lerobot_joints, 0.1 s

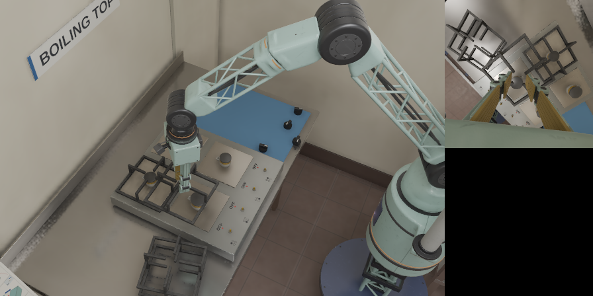R joints -27 38 93 0 47 -18, 769 381 1055, 3 2 -100, 71 -70 1, 42. Torso joints 161. Camera 269 1171 2376, 26 -57 -78, -89 -45 3
{"j1.pos": -27.2, "j2.pos": 38.4, "j3.pos": 92.9, "j4.pos": 0.2, "j5.pos": 46.9, "j6.pos": -18.2, "grip.pos": 24, "t1.pos": 160.5}

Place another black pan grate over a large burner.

{"j1.pos": -26.3, "j2.pos": 36.4, "j3.pos": 98.1, "j4.pos": -0.1, "j5.pos": 45.6, "j6.pos": -18.9, "grip.pos": 17, "t1.pos": 160.6}
